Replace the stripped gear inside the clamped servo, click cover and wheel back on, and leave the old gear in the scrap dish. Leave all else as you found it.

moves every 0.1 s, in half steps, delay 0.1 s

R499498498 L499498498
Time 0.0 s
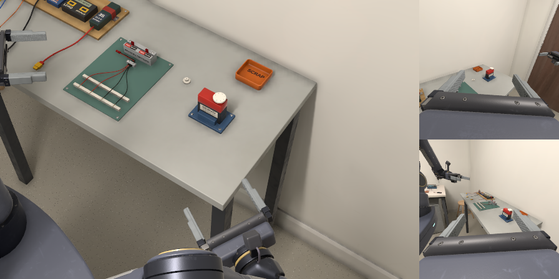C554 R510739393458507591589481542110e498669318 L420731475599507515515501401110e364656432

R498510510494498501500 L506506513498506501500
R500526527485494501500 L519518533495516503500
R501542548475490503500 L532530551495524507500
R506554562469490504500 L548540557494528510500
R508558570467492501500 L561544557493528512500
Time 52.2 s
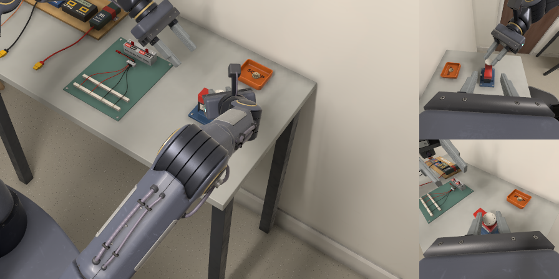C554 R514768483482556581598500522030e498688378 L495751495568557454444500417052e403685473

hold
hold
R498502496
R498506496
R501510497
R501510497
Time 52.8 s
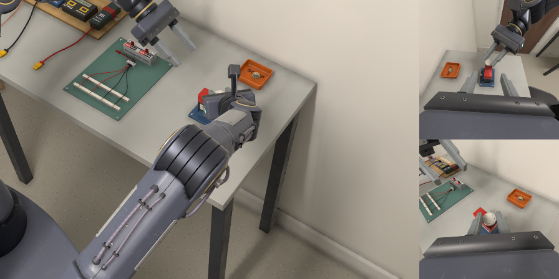C554 R514770483482556581598500522030e499689378 L495751495568557454444500417052e403685473

R498510496
R498506496
hold
hold
R499514498
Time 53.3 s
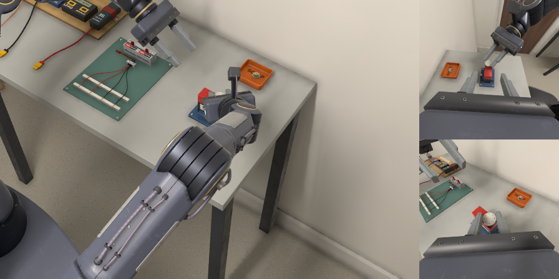C554 R514771483482556581598500522030e500690378 L495751495568557454444500417052e403685473

R499522498
R500530496
R500536496
R500536496
R500536496
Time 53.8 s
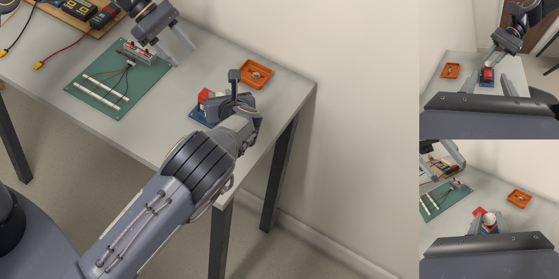C554 R514771483482553583598499522030e502691377 L495751495568557454444500417052e403685473

hold
hold
R500516496
R500498496
R498494496493502499500
hold
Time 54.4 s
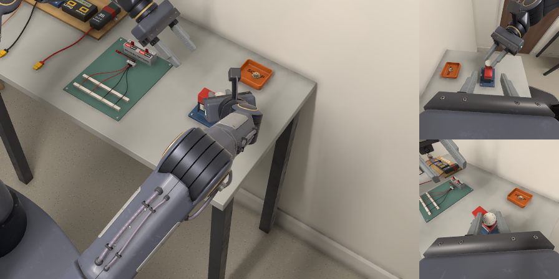C554 R514771483482557581598500521030e499690378 L495752495568557454444500417052e403685473

hold
R500494496
R500494496500500500522
hold
hold
hold
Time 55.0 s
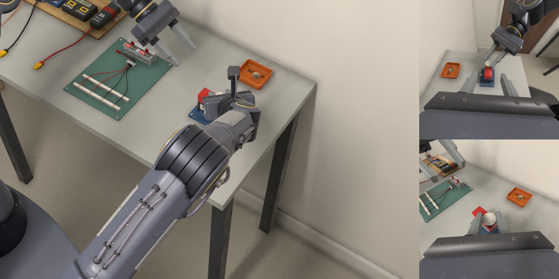C554 R514770483483557581598500521046e499689378 L495751495568557454444500417052e402685473

hold
hold
R498496496
R501474484
R506446471
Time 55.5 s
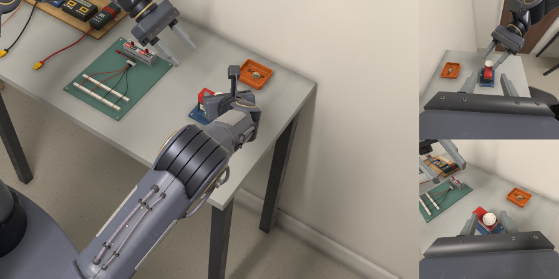C554 R514767481483557580598500521052e498687377 L495751495568557454444500417052e403685473

R507420456
R508412449
R508422454
R505448469
R503472483
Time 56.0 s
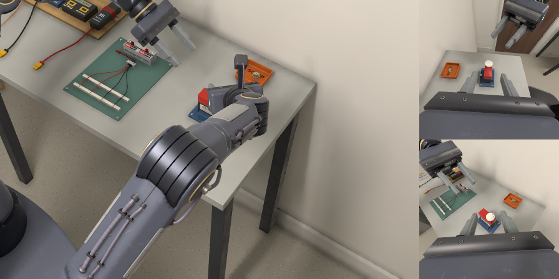C554 R516748471483557580598500521052e493674366 L495751495568557454444500417052e403685473

hold
hold
hold
hold
hold
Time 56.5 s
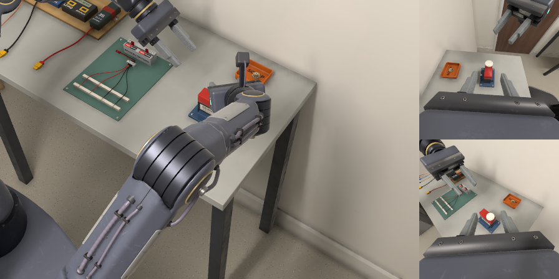C554 R516748471483557580598500521052e493673365 L495751495568557454444500417052e403685473

hold
hold
hold
hold
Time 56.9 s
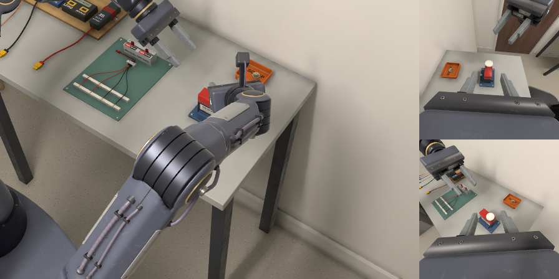C554 R516748471483557580598500521052e493673365 L495751495568557454444500417052e403685473

hold
hold
R499498498
done
